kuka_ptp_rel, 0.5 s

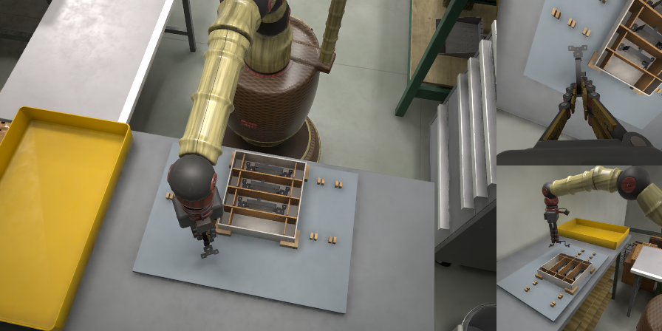R joints -8 33 9 60 -1 77 -32, 747 96 958, 1 -1 -100, -65 76 -1, 10. Torso joints 22. Base. Camera 1030 310 1935, -44 -16 -88, -36 93 0

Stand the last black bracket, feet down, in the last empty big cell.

PTP_REL {A1 -7.81, A2 -8.93, A3 3.61, A4 10.16, A5 0.19, A6 -5.08, A7 -33.35}
GRIP(0.0)
